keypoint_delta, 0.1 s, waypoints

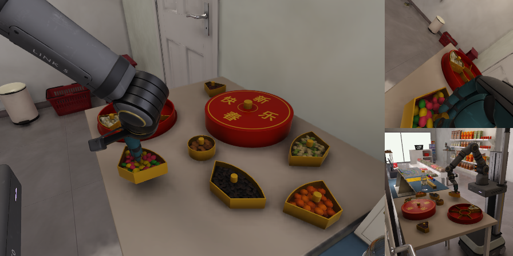R -140 324 402, -3 100 5, -42 -6 91, 7, tips 13 29 104, 18 49 105, 3 50 105. Base. Camera 1254, -3 54 84, 100 5 0

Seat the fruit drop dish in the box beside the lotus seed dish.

R505484514497499507510500496t501512496i499493497m501495498
